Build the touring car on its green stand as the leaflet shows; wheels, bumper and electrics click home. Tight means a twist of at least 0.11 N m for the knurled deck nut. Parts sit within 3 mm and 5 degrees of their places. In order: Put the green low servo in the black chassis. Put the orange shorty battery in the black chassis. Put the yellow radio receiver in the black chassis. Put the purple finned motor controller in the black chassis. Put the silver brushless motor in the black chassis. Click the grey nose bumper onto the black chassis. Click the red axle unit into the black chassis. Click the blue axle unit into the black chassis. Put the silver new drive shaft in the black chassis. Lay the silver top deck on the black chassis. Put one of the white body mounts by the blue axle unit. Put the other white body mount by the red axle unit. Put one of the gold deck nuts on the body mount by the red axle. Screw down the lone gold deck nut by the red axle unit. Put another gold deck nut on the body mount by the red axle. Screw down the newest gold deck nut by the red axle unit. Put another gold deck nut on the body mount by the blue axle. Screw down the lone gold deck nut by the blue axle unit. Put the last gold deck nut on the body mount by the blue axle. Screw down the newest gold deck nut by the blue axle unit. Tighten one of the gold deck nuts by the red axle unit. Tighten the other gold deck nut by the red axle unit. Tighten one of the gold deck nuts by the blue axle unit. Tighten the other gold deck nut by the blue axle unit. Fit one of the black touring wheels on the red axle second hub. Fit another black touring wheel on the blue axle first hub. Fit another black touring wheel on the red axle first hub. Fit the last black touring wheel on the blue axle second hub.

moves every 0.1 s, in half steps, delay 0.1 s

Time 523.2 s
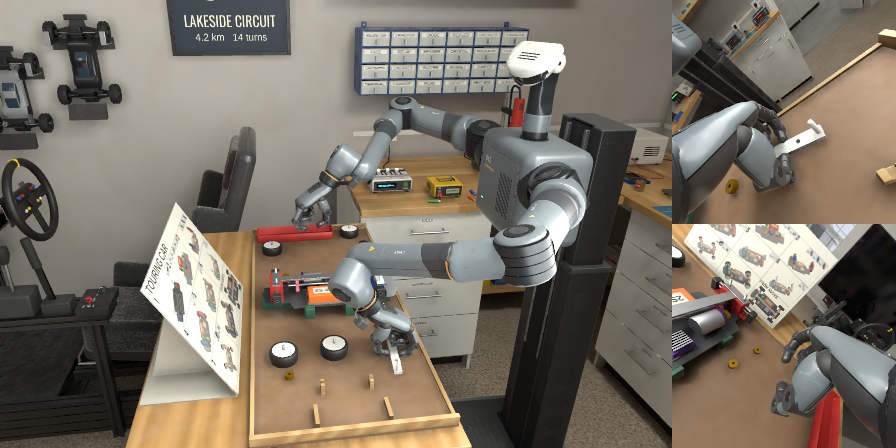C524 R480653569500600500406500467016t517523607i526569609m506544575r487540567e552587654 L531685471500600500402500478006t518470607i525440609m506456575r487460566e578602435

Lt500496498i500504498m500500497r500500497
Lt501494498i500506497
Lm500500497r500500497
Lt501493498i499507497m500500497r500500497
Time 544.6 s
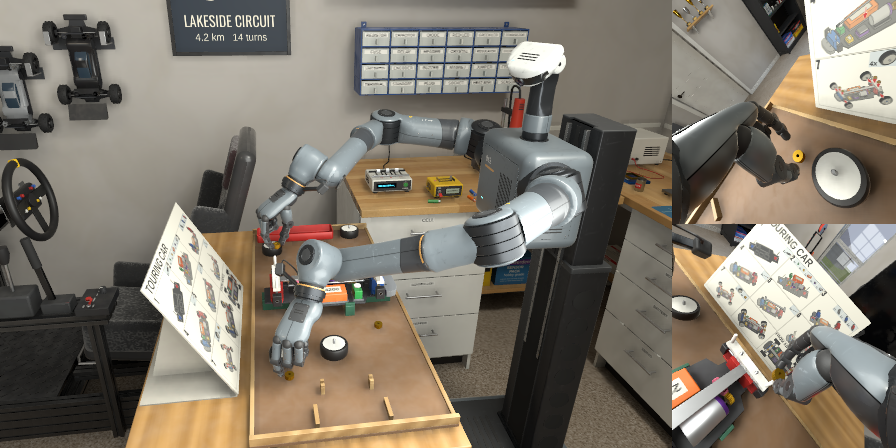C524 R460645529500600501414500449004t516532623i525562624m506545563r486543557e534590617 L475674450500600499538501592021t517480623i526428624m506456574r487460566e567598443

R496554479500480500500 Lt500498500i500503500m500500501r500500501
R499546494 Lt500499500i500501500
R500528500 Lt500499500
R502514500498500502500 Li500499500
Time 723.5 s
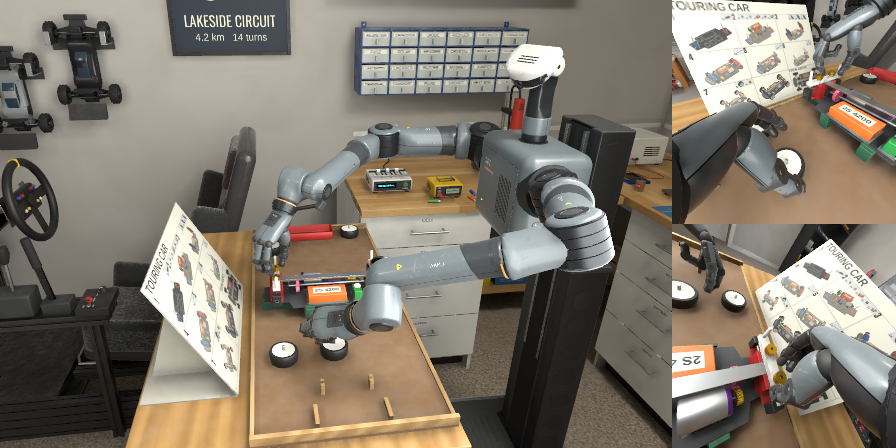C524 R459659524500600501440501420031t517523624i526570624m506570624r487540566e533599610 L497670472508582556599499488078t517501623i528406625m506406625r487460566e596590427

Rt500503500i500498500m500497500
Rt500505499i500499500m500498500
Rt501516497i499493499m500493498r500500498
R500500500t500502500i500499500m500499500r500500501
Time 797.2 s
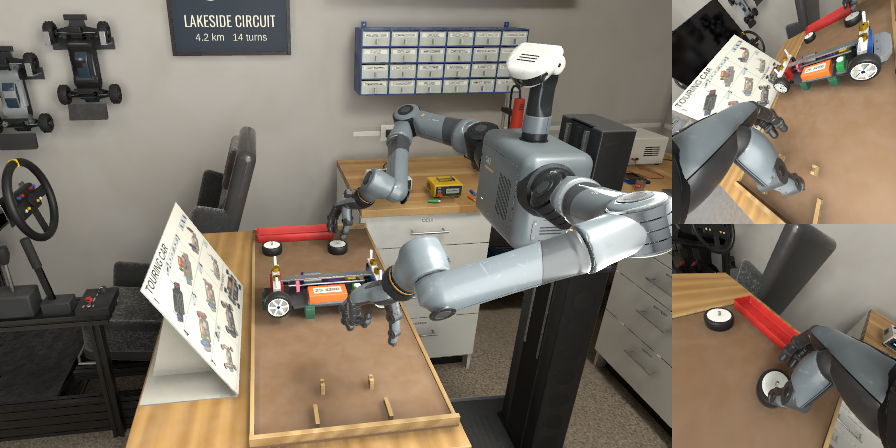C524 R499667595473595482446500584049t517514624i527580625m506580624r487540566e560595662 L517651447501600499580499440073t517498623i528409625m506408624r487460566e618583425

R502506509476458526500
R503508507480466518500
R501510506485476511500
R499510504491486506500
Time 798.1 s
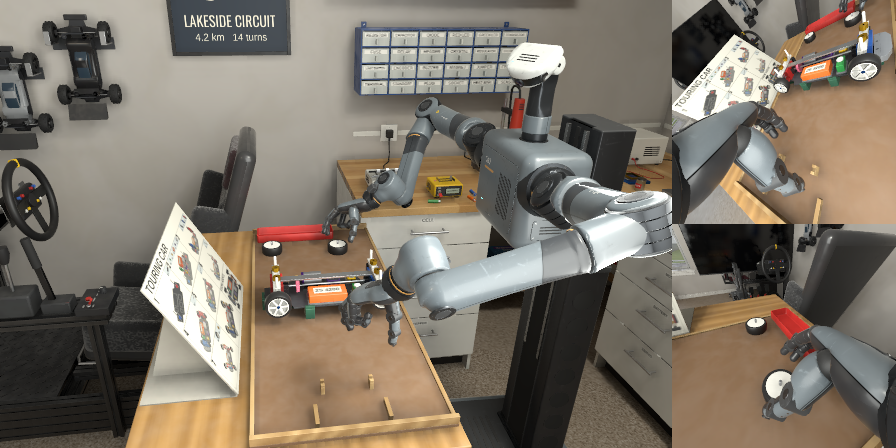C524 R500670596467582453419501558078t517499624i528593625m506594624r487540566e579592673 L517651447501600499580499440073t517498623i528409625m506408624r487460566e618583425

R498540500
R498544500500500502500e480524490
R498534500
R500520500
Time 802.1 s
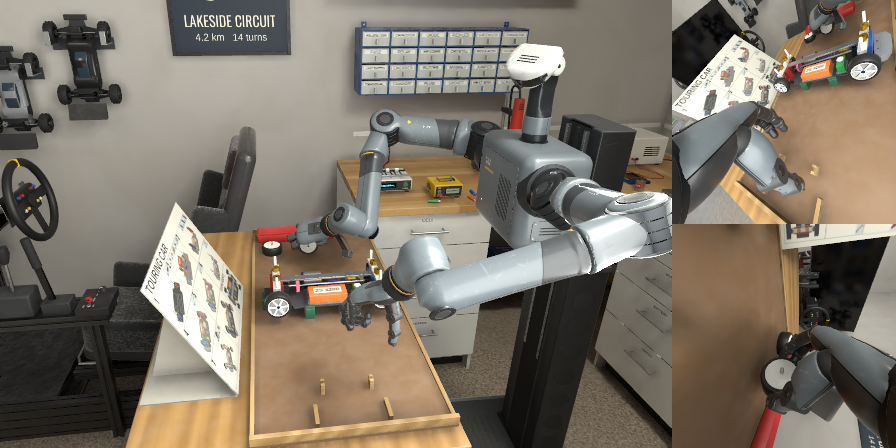C524 R477673584490562577401500487057t517510624i527584625m506584625r486543557e535593622 L517651447501600499580499440073t517498623i528409625m506408624r487460566e618583425

R498512498e498506491
hold
R502502500500500500500
hold
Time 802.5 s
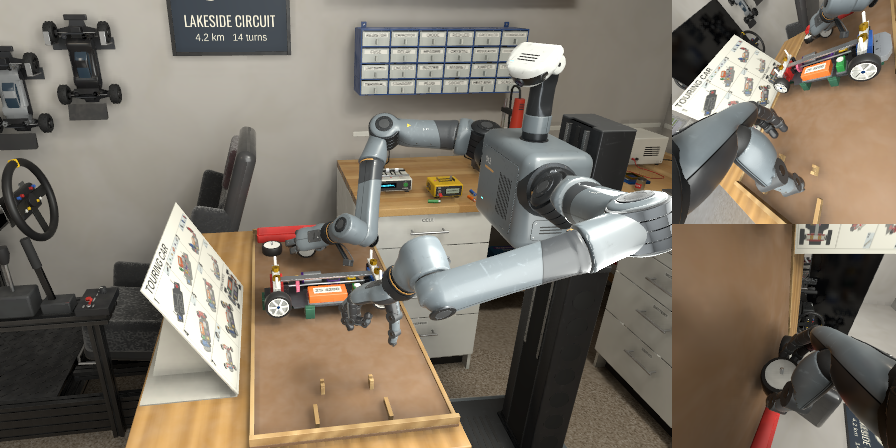C524 R476676583486558580401499484057t517510624i527584625m506584625r486543557e534594619 L517651447501600499580499440073t517498623i528409625m506408624r487460566e618582425

hold
R500502502
hold
hold
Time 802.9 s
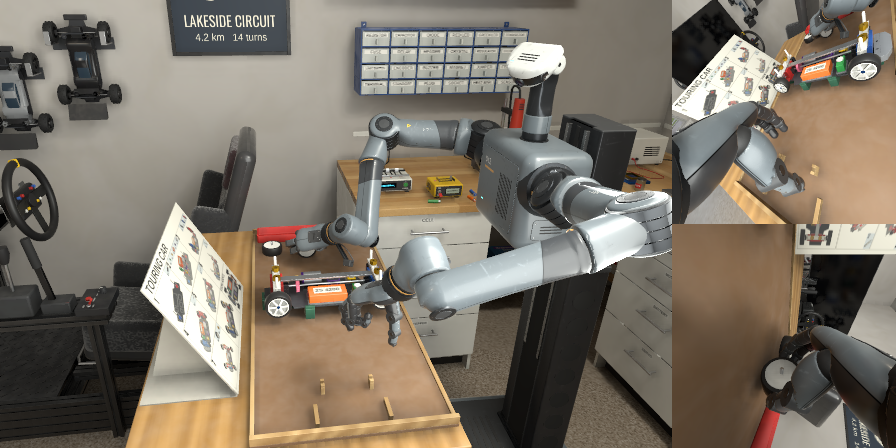C524 R476676583486558581401499484057t517510624i527584625m506584625r486543557e534595619 L517651447501600499580499440073t517498623i528409625m506408624r487460566e618583425

Rt502514499i499492500m500493499
Rt501505500i500497500m500498500
Rt500499500i500501500m500501500
Rt500499500i500501500
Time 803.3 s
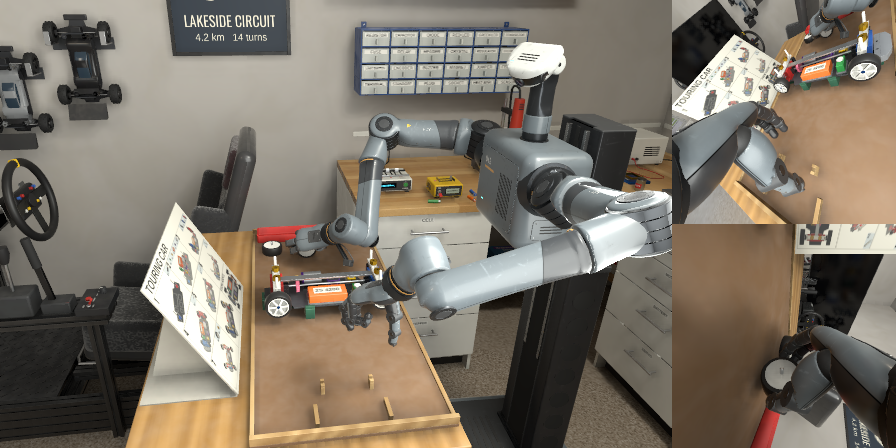C524 R476676583486558580401499484058t517509624i527584625m506584625r486543557e534595619 L517651447501600499580499440073t517498623i528409625m506408624r487460566e618582425

Rt500498500i500502500m500502500
Rt500498500i500502500m500502500
Rt500495500i501506500m500506500r500499502
Rt500492500i501508500m500508500r500499505
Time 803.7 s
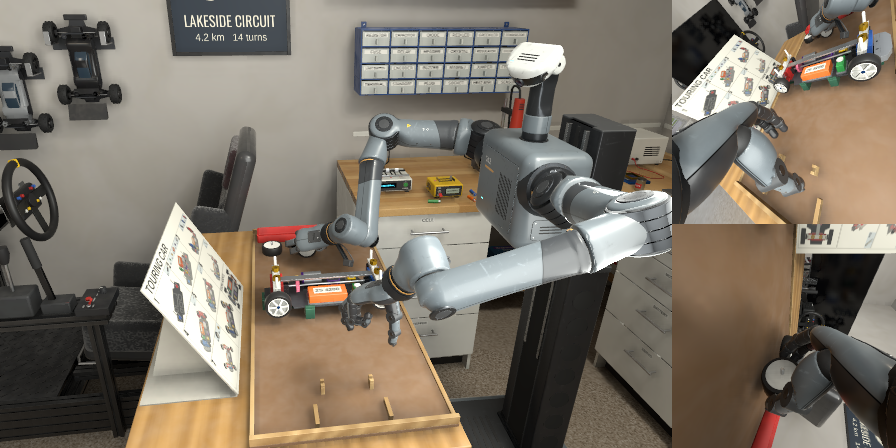C524 R476676583486558580401500484063t516507624i527586625m506587625r486543557e534595619 L517651447501600499580499440073t517498623i528409625m506408624r487460566e618582425

Rr500497506
Rr500498506
Rr500499505
Rr500500504
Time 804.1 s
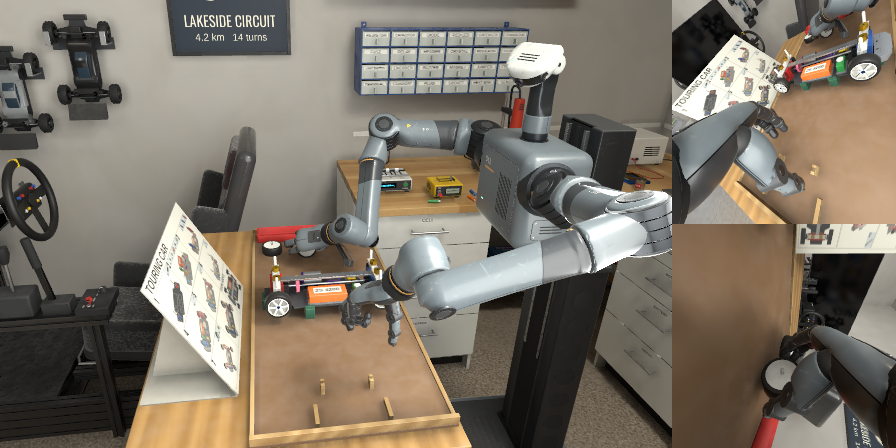C524 R476676583486558580401500484077t516500624i528594625m506594625r487540563e534595619 L517651447501600499580499440073t517498623i528409625m506408624r487460566e618582425

hold
hold
R500498500494500499500t501502500i500499500m500499500
R500498502484500497500t501508501i500496500m500496500r500500499
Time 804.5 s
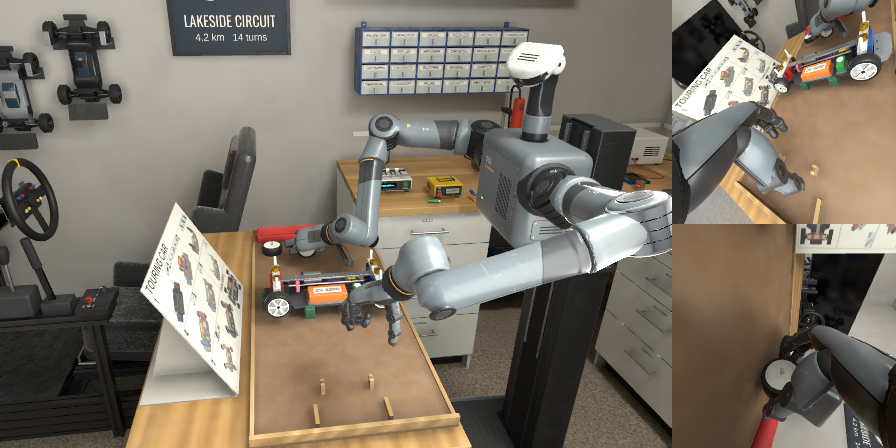C524 R476676583486558580401500484078t516499624i528594625m506594625r487540566e534595619 L517651447501600499580499440073t517498623i528409625m506408624r487460566e618582425

R499496506470500496500t500502500i500499500m500498500r500500501
R500494512458500494500t500509501i500495501m500495500r500500499
R499494514445500491500t500497499i500501500m500501500r500500501
R497496514436500491500e543484592
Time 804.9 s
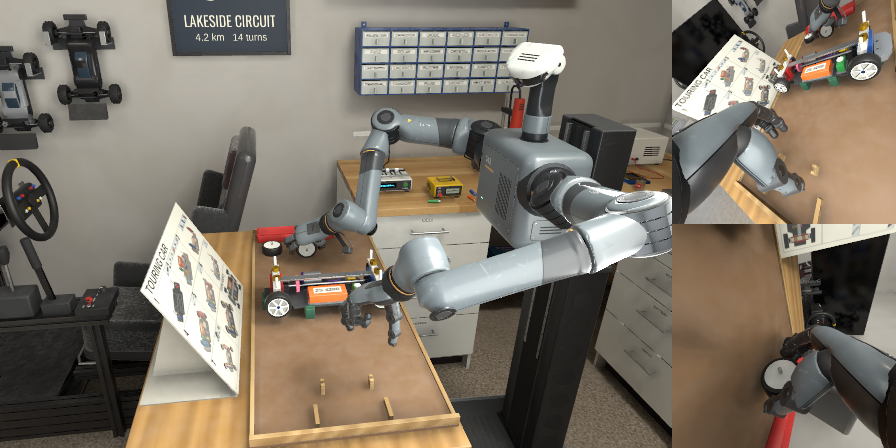C524 R476676584489576564401500483068t517505624i528590625m506590625r487540566e536592628 L517651447501600499580499440073t517498623i528409625m506408624r487460566e618582425

R497494516435500491500t500495499e551488592
R499494516433500489500e557494589
R497496516433500489500e558502579
R497498516433500490500e556504566
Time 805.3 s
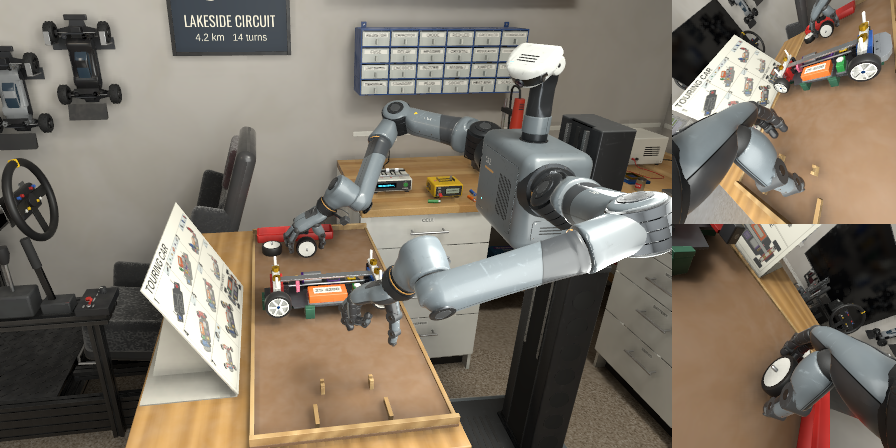C524 R475675585496598521401500484074t517501623i528592625m506592625r487540567e547590647 L517651447501600499580499440073t517498623i528409625m506408624r487460566e618583425

R497500516433500490500e552506555
R497502516433500490500e543508541
R497502516441500490500e534506531
R497502514449500492500e521508518
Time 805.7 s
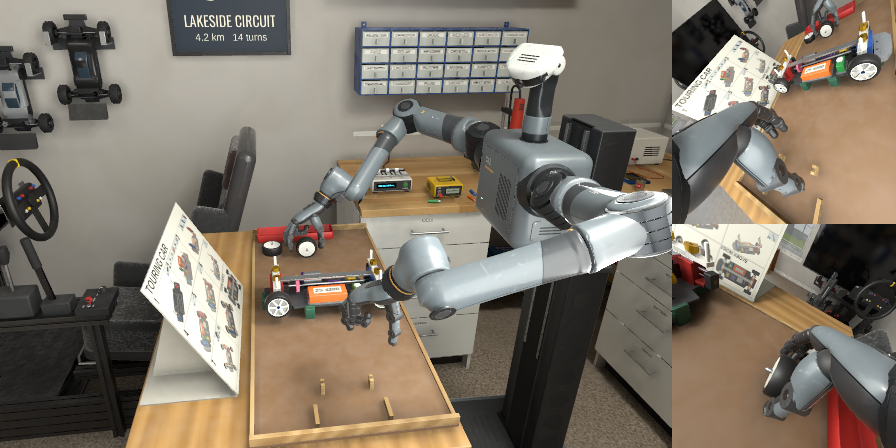C524 R475675587504596473401500483074t517501623i528592625m506592625r487540567e557591659 L517651447501600499580499440073t517498623i528409625m506408624r487460566e618583425

R498502508464500495500e511500508
R499502506478502498500
R500500502
R500500502496500499500
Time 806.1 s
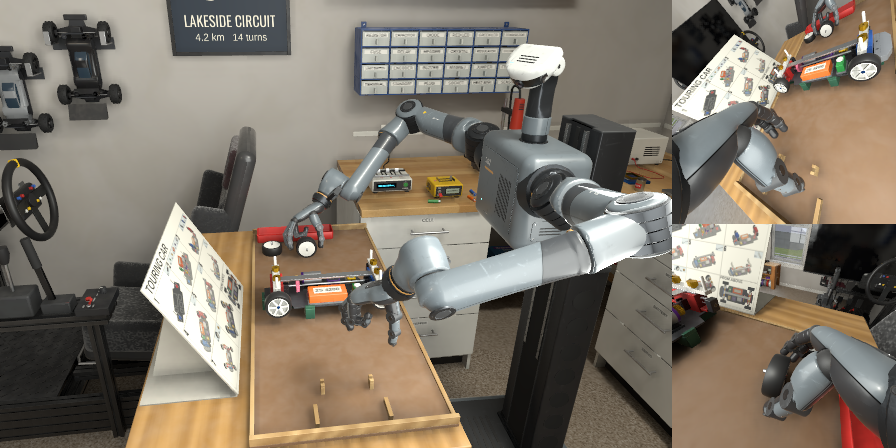C524 R475675588508587451401500483074t517501623i528592625m506592625r487540567e560592662 L517651447501600499580499440073t517498623i528409625m506408624r487460566e618583425

hold
hold
hold
R500500498
R503498496t500504500i500498500m500497500
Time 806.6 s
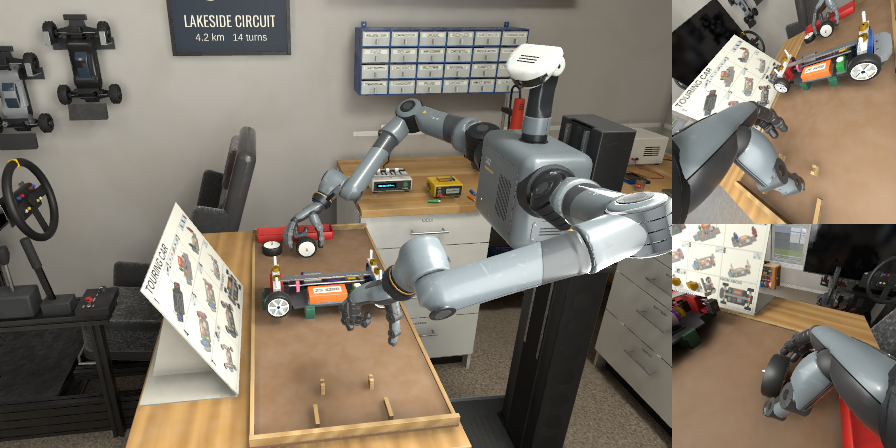C524 R475676588508587451401500483074t517501623i528592625m506592625r487540567e560591662 L517651447501600499580499440073t517498623i528409625m506408624r487460566e618583425

Rt500510500i499492500m500492500
Rt500513500i499489500m500488500
R500502500t500512500i499489500m500488500
Rt500501500i500501500m500496500
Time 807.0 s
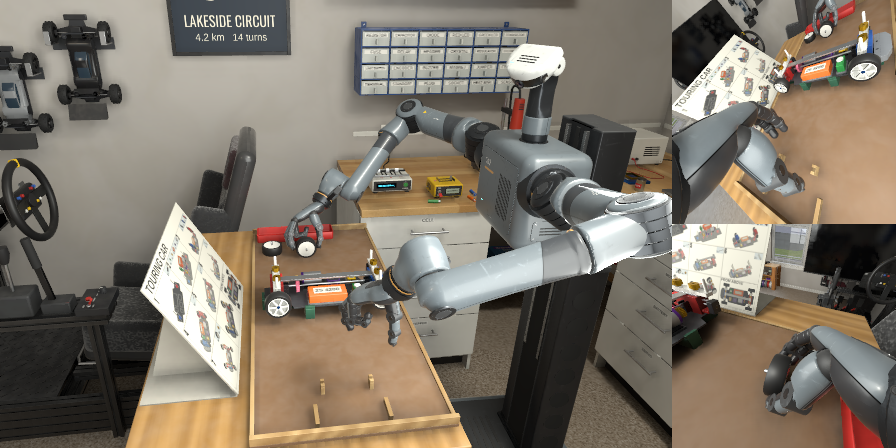C524 R475675587508587451401500483058t517509623i527584625m506583625r487540567e560592662 L517651447501600499580499440073t517498623i528409625m506408624r487460566e618583425

Rt501516499i500494500m500495499r500500498
Rt502533494i499486499m500488497r500500497
Rt504545488i498479497m500481495
Rt504542489i498478497r500500497
Rt505543488i498475496m500477494r500500497
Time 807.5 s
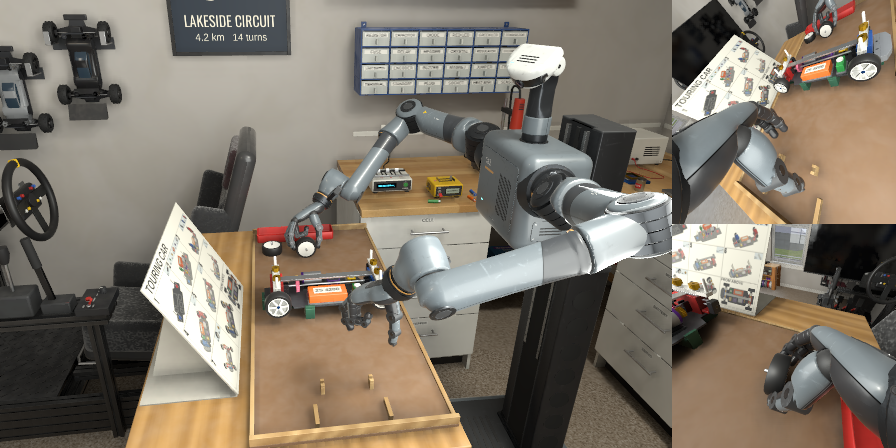C524 R475675587508587451401500483055t516512623i527585625m506583625r487540564e560592662 L517651447501600499580499440073t517498623i528409625m506408624r487460566e618583425

hold
Rt505543487r500500497
Ri498476496m500478494r500500497
R500498500
R500490500r500501497
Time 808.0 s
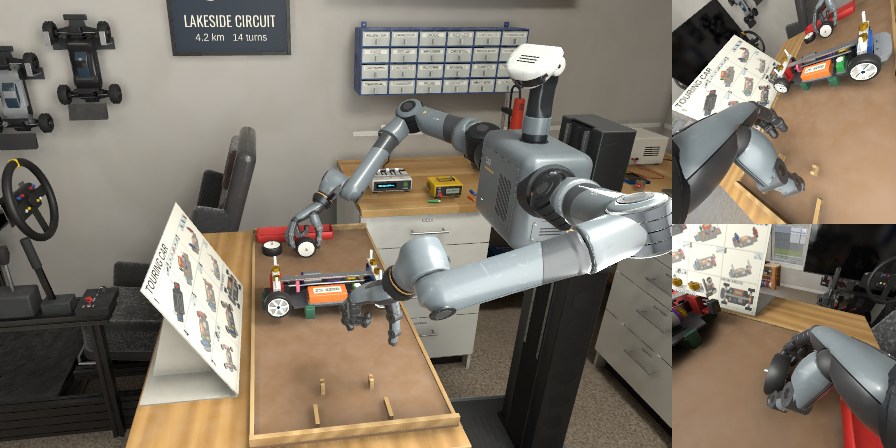C524 R475675587508587451401500483055t516512624i527584625m506583625r487540560e560592662 L517651447501600499580499440073t517498623i528409625m506408624r487460566e618583425

R498480498
R496468491
R490462478r500501499
R477468454
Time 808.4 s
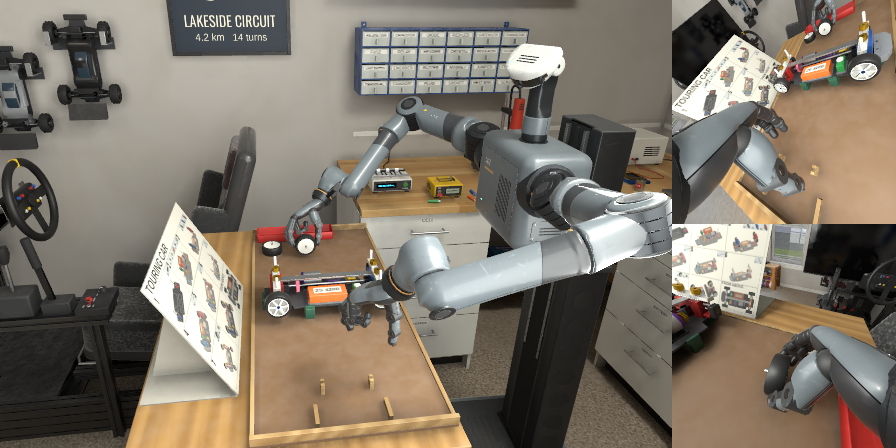C524 R475672587508587451401500483055t516512624i527584625m506583625r487541557e560589662 L517651447501600499580499440073t517498623i528409625m506408624r487460566e618583425

R465478430
R455486409e447512450
R451492400e439518437
R452498396e442522431
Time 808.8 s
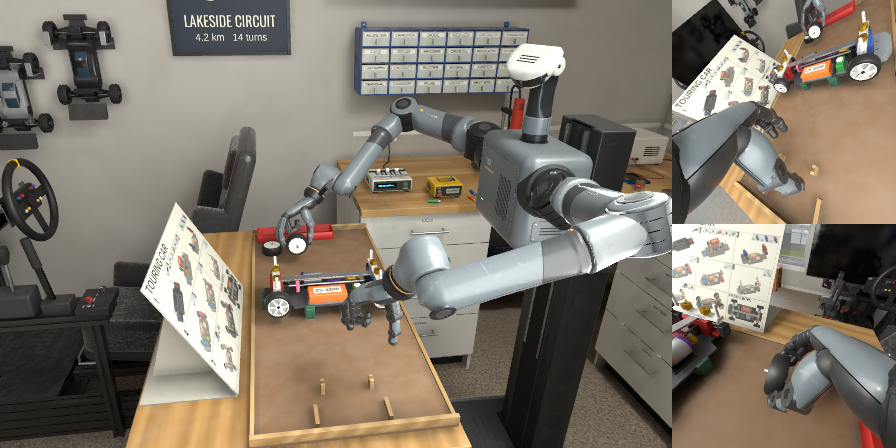C524 R468667573509587451401500483055t516512624i527584625m506583625r487542557e552589654 L517651447501600499580499440073t517498623i528409625m506408624r487460566e618583425

R455502399500502500500e446528426
R463506411e457530432
R474512425500502502500e469526443
R486516450
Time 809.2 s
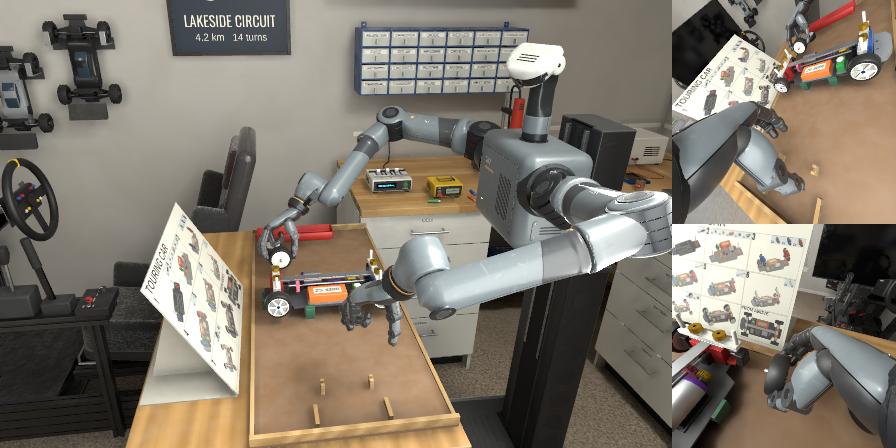C524 R459667552509587451401501483055t516512624i527584625m506583625r487542557e541594639 L517651447501600499580499440073t517498623i528409625m506408624r487460566e618583425

R495510473
R500506490
Rt507543487r500501500
hold
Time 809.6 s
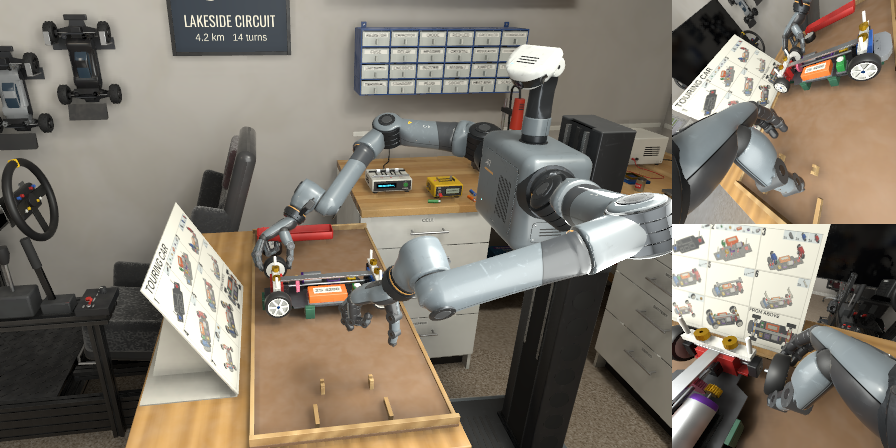C524 R457669544508587451401500484055t516512624i527584625m506583625r487542557e538597633 L517651447501600499580499440073t517498623i528409625m506408624r487460566e618583426

hold
hold
R500500498
R499500496500502500500
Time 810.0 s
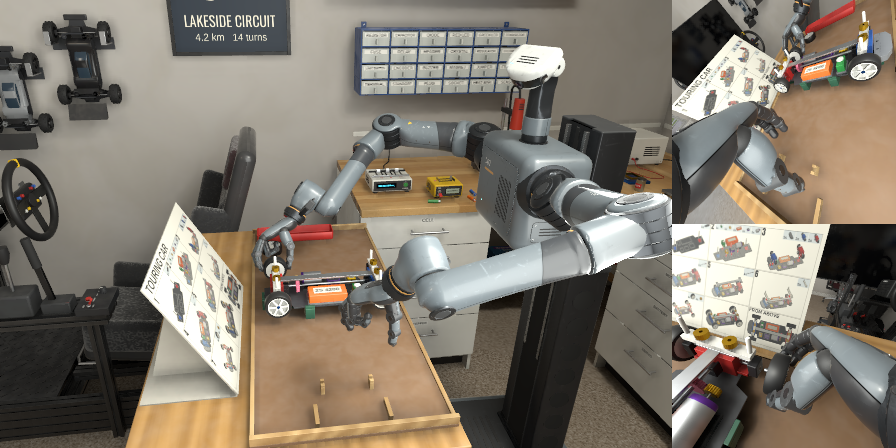C524 R457670544508587451401500484055t518512624i527584625m506583625r486543557e538597633 L517651447501600499580499440073t517498623i528409625m506408624r487460566e618583426

R500498492
R502498490
R502500490
R502500492
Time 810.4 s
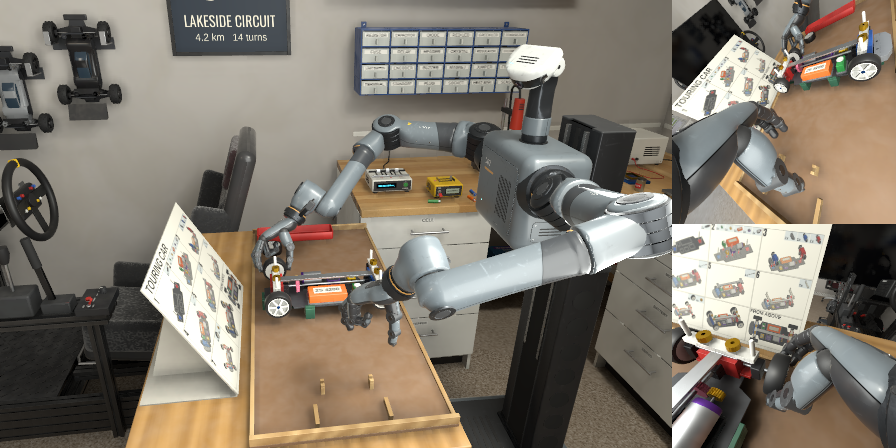C524 R457669542507587451401500485055t518512624i527584625m506583625r486543557e538598632 L517651447501600499580499440073t517498623i528409625m506408624r487460566e618583426

R502500492
R502500490
R502500488
R500500488
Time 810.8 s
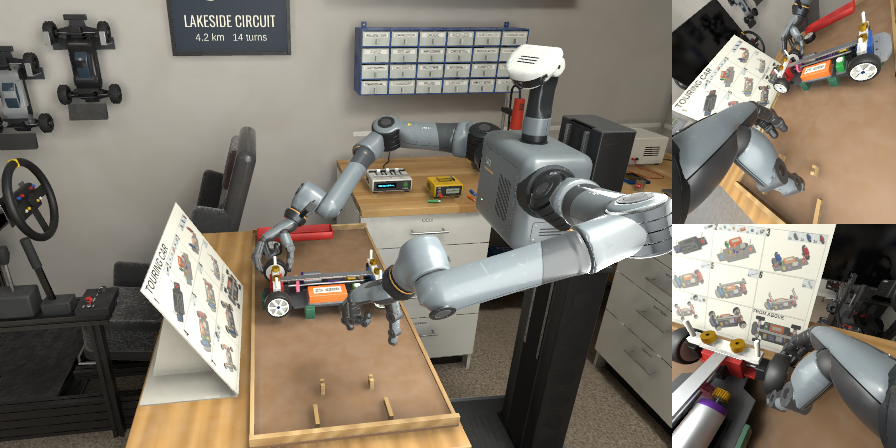C524 R458669541507587451401500485055t517512624i527584625m506583625r486543557e537599631 L517651447501600499580499440073t517498623i528409625m506408624r487460566e618583426

hold
R500500500
hold
hold
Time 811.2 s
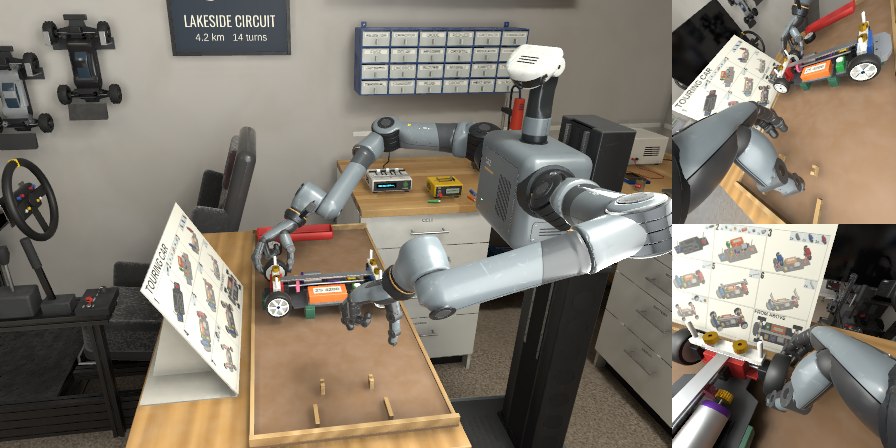C524 R458669540507587451401500485055t517512624i527584625m506582624r486543557e537599631 L517651447501600499580499440073t517498623i528409625m506408624r487460566e618583426

hold
Rt504544487
hold
hold
R501500496
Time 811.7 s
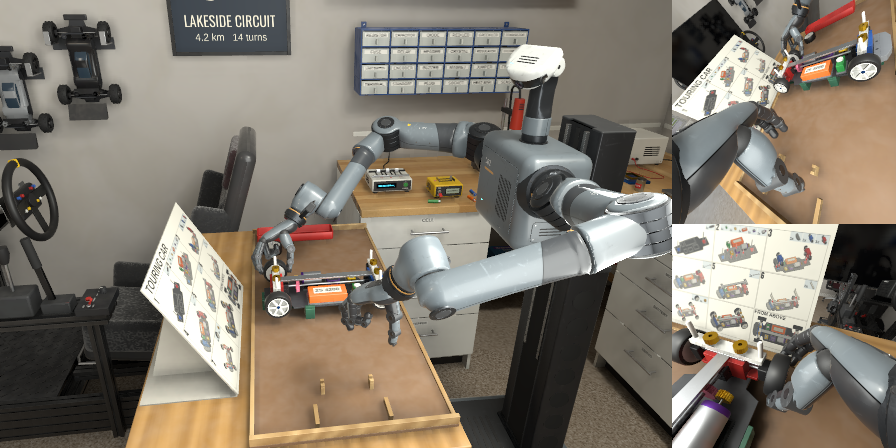C524 R458669540507587451401500485055t516512624i527584625m506583624r486543557e537599631 L517651447501600499580499440073t517498623i528409625m506408624r487460566e618583426

R502500490
R503500484
R504500480500500500500
R505500476
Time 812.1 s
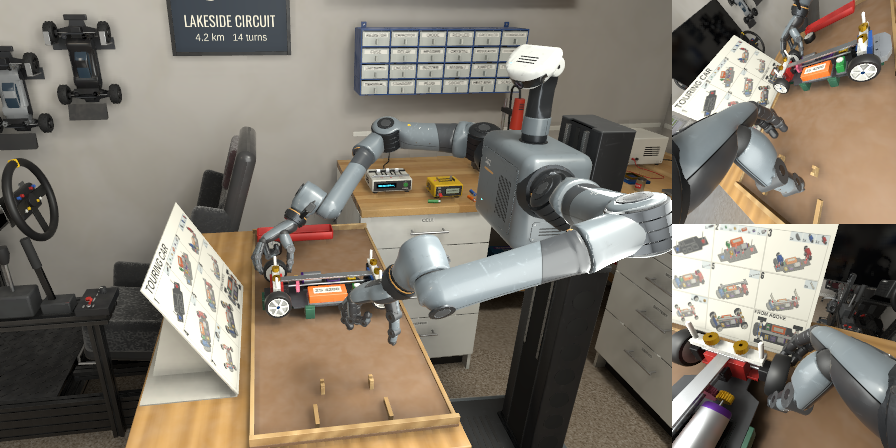C524 R458669539507587451401500486055t515512623i527584625m506583624r486543557e537599630 L517651448501600499580498440073t517498623i528409625m506408624r487460566e618583426

R506502473
R506502471500498500500t509544487 L501502494
R508502473
Rt507544487 L502502492
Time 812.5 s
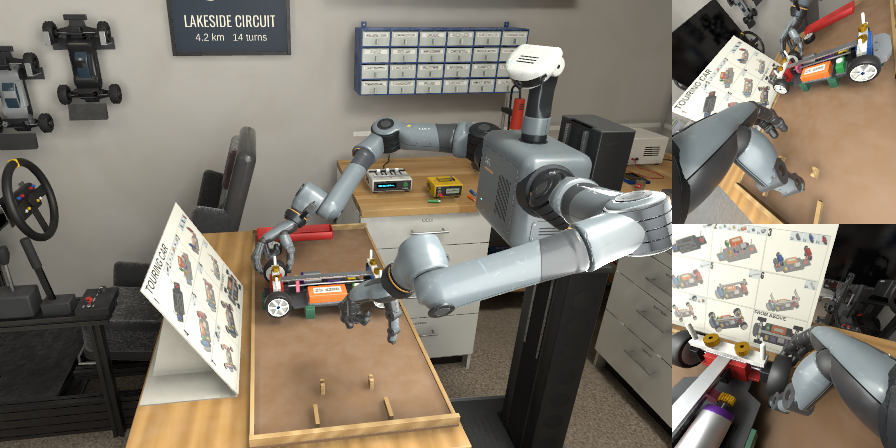C524 R458669539506587452401500487055t513511623i527583624m506583624r486543557e537600630 L517651448501600499580498440073t517498623i528409625m506408624r487460566e618583426

R508502473
hold
R505502485
R504502499t507540490i498480497m500481495
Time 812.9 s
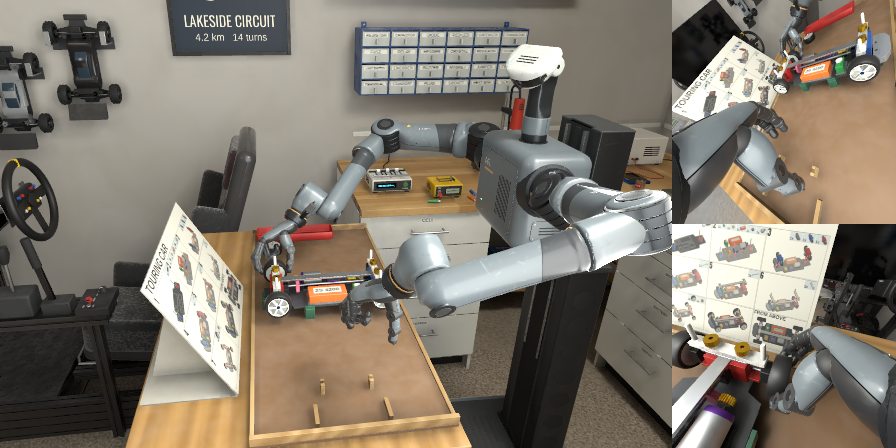C524 R458669539506587452401500488055t512511623i527583624m506583624r486543557e537600629 L517651448501600499580498440073t517498623i528409625m506408624r487460566e618583426

R504502503t503519498i499491500m500491499
R502502500t499500500i500499500m500500501 L500502498
R502502500t499499500i500501500m500501500 L497500504
Rt499499500i500501500m500502500 L497500504
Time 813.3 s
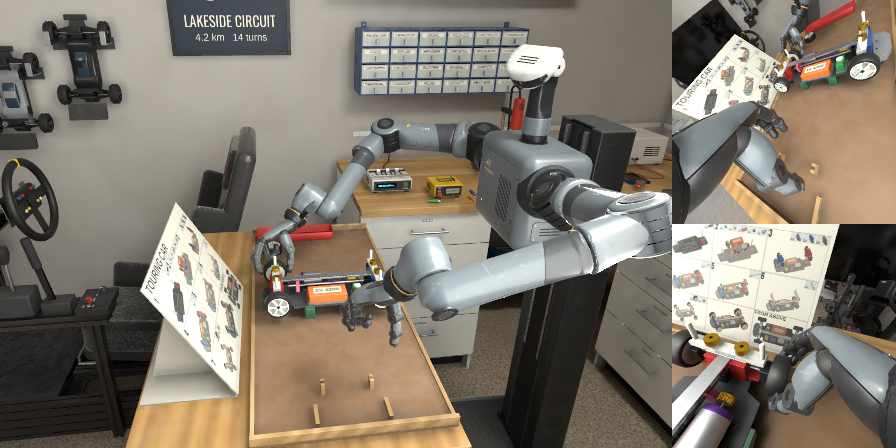C524 R458669539507587451401500486058t513509623i527584625m506584625r486543557e537600631 L517651447501600499580499440073t517498623i528409625m506408624r487460566e619583426

R502502500t499499500i500502500m500502500 L498500502
Rt499497499i500503500m500504500
R502500502500500500500t502490500i501510500m500509500r500498504 L500500502
Rt503492500m500510500r500499505
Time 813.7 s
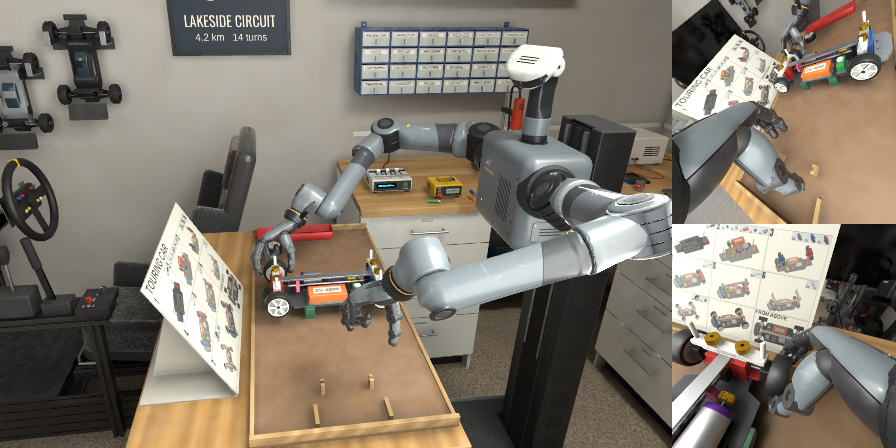C524 R458669539507587451401500485064t512507623i527587625m506587625r486543557e537600631 L517651447501600499580499440073t517498623i528409625m506408624r487460566e619584425

Rt504495501i500505500m500506500r500499505
Rt503500500i500499500m500500499r500499506
Rt502502500i500497500m500497500 L500500498
R500500498m500497500r500499504
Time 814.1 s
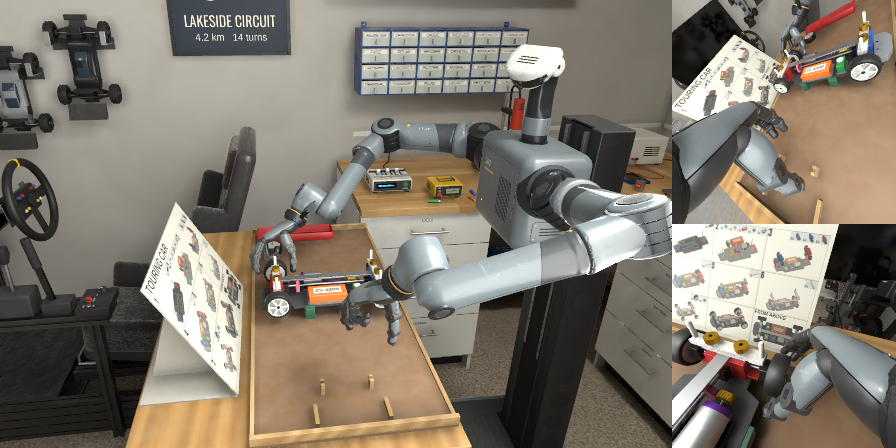C524 R458669540507587451401500486075t517501623i528593625m506593624r487540565e537600631 L516651447501600499580499440073t517498623i528409625m506408624r487460566e618584425

R501500496 L502500498
L502500498
hold
hold
R501492506
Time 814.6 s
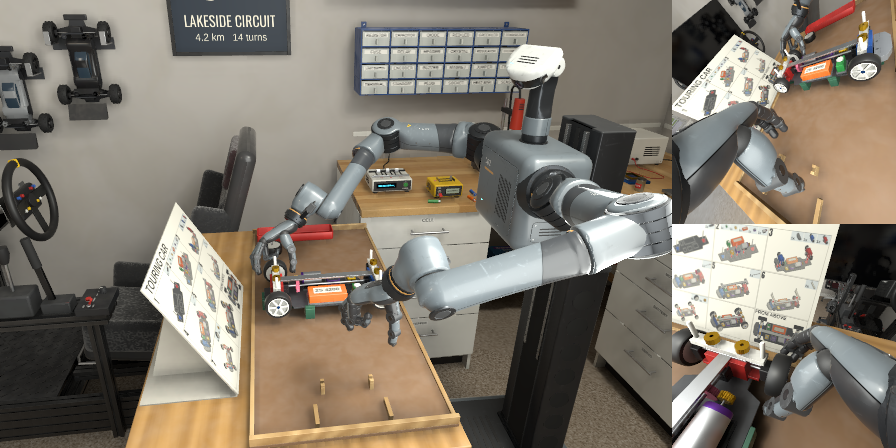C524 R458669539507587451401500486073t517502623i528592625m506592625r487540566e537600631 L517651447501600499580499440073t517498623i528409625m506408624r487460566e618583426

R500480512i500499500
R498466520
R495458525500498500500e507460514
R493464545498496500500e511454518
